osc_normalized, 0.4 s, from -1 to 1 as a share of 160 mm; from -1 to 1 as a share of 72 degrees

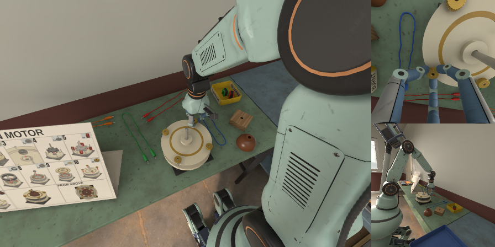R 372 -13 107, 0 0 -100, 28 96 0, 19, tips 0 -17 146, 15 7 146, -16 10 145. Base. Head -25 55. Camera 46 179 623, 52 -24 -82, -42 -91 0

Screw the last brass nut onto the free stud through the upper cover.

[0.003, 0.001, -0.001, -0.001, 0.002, -0.715, 0.94, 0.000, 0.000, 0.000, 0.000, 0.000, 0.000, 0.000, 0.000, 0.000, 0.000, 0.000, 0.000, 0.000, 0.000]
